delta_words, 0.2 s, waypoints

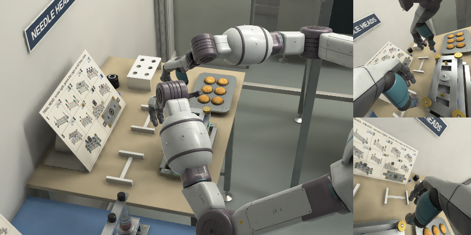R -32 1150 1557, -1 100 1, -74 -2 68, 38, tips 21 29 154, 34 87 154, 9 87 154. L -79 1154 1348, -1 100 0, 50 0 -86, 38, tips 21 -29 153, 34 -87 154, 9 -87 154. Base. Camera 1349, -2 64 77, 100 3 0

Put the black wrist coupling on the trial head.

R left 2 down 3 away 3 tipaway 0 close 1t500500500i500500500m500500500 L left 2 down 2 away 3 tipaway 0 close 1t500500500i499500500m500500500 B537474515
